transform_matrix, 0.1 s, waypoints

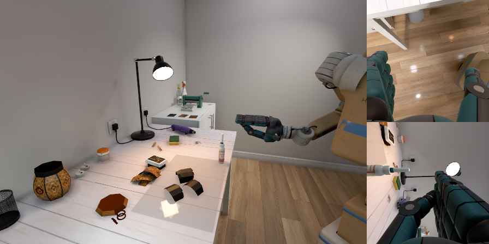R 191 -505 206, 70 -70 11, -8 7 99, 0, tips 0 14 180, 43 26 197, 14 26 197, -14 26 197, -43 25 197. L 645 257 130, 21 -38 -90, -84 -55 3, 156, tips 0 97 180, 43 -93 183, 14 -93 183, -14 -93 183, -43 -93 183. Camera 832 153 488, -41 -86 -29, -90 44 -2
right matrix: 0.708 -0.083 0.701 0.191 0.706 0.073 -0.705 -0.505 0.008 0.994 0.110 0.206; gripper: 0.000; thumb: 0.000 0.014 0.180; index: 0.043 0.026 0.197; middle: 0.014 0.026 0.197; ring: -0.014 0.026 0.197; little: -0.043 0.025 0.197
left matrix: 0.505 -0.836 0.215 0.645 -0.746 -0.548 -0.378 0.257 0.434 0.031 -0.901 0.130; gripper: 0.156; thumb: 0.000 0.097 0.180; index: 0.043 -0.093 0.183; middle: 0.014 -0.093 0.183; ring: -0.014 -0.093 0.183; little: -0.043 -0.093 0.183

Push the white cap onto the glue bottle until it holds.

done
